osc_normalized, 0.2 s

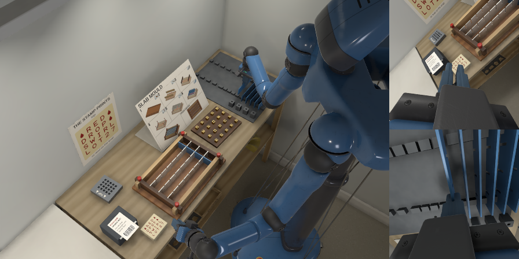R 197 -651 81, 0 -2 -100, -82 57 -2, 3. L 542 290 251, 49 -66 -57, -82 -14 -55, 10. Base. Camera 484 873 1580, 0 -62 -79, -100 -2 2

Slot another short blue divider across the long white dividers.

[0.049, 0.093, 0.238, -0.069, -0.011, 0.067, 1.00, 0.000, 0.000, 0.000, 0.000, 0.000, 0.000, 0.79, 0.000, 0.000, 0.000]
